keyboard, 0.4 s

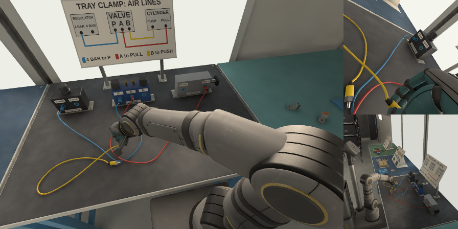R -174 492 303, -2 100 -2, -77 0 63, 8, tips 13 28 104, 19 47 105, 3 48 105. Base. Head -12 49. Camera 555, 0 75 66, 100 0 0

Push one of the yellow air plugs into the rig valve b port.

> d22 r2 w79 i1 q20 j1 x8
